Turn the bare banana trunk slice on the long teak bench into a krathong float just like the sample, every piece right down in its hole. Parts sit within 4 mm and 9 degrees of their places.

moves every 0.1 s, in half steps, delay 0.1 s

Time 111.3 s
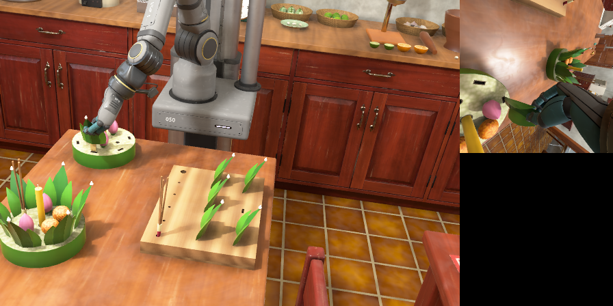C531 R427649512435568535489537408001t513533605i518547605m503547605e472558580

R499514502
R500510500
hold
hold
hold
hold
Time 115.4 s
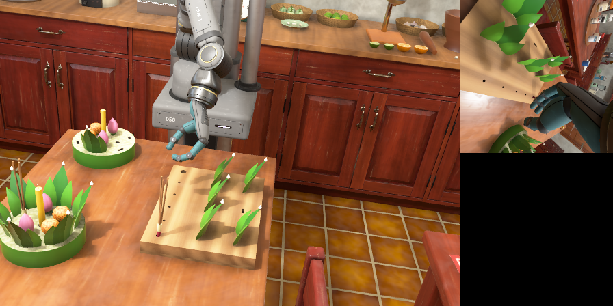C531 R484642476429566477559539429018t512524605i518554605m503554605e476562568

R611502434498462499500
R611504434498460499500
R609506434498458499500
R606510435498456499500
R599512437498454499500
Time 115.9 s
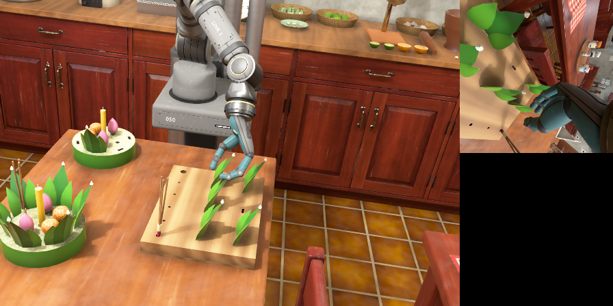C531 R509643461439566457577539450018t512524605i518554605m503555605e478572555

R588512442498452501500
R571514451498452501500
R552516458498454499500
R533516469498460499500
R516514479498466499500
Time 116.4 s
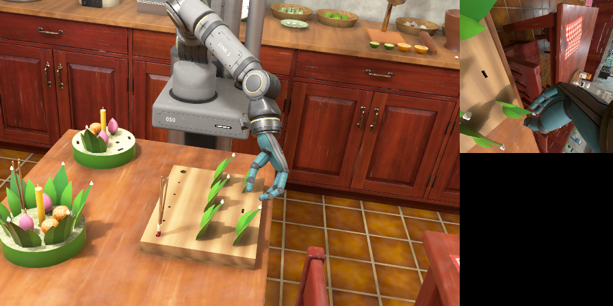C531 R524646450454565440589539476018t512524605i518554605m503555605e479581546

R505508489498478499500
hold
hold
hold
hold
R491516496500498500500
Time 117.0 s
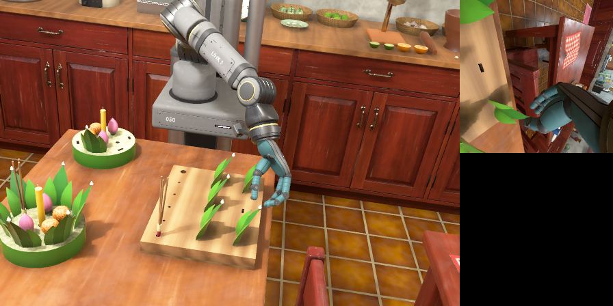C531 R525647448462565434591539486018t512524605i518554605m503555605e477586543

R482534489499496502500
R477544484e487530486
R477542484
R483534487
R486526490
